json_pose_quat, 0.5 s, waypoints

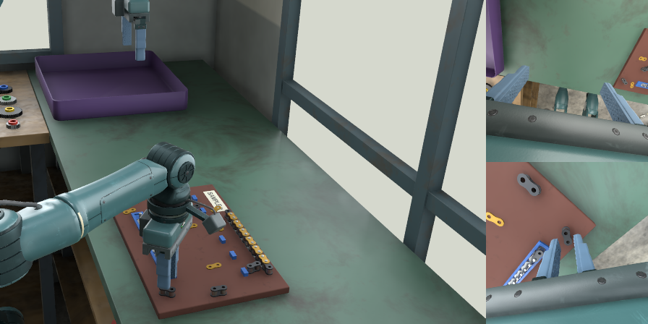R 411 -392 53, 0 1 -100, -60 -80 0, 22. L 507 202 267, 0 0 -100, 0 -100 0, 110. Base. Camera 127 -1281 727, 38 82 -44, 92 -39 7
{"right": {"position": [0.411, -0.392, 0.053], "rotation": [0.002, -0.948, 0.318, 0.003], "gripper": 0.022}, "left": {"position": [0.507, 0.202, 0.267], "rotation": [0.000, -1.000, 0.000, -0.001], "gripper": 0.110}, "base": [0.000, 0.000, 0.000]}

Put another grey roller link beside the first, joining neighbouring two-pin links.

{"right": {"position": [0.411, -0.392, 0.034], "rotation": [0.002, -0.946, 0.325, 0.003], "gripper": 0.000}}
